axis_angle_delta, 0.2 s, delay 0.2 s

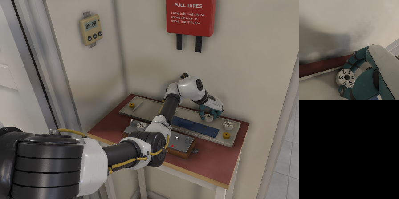R 636 -490 886, 13 6 -99, 41 -91 0, 33, tips 15 22 124, 24 70 126, 6 70 125, -10 40 61, -21 39 55. Base. Camera -214 -405 1525, 82 16 -54, 15 -99 -6

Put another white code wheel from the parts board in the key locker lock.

position: -1.0 0.8 4.9; rotation: 0.01 0.02 1.00 6.5; gripper: 1.8; thumb: 0.2 2.3 -0.6; index: -0.2 -1.1 -0.3; middle: 0.0 -1.2 -0.4; ring: 0.0 0.1 -0.4; little: 0.0 0.1 -0.3
base: 0.0 0.0 0.0
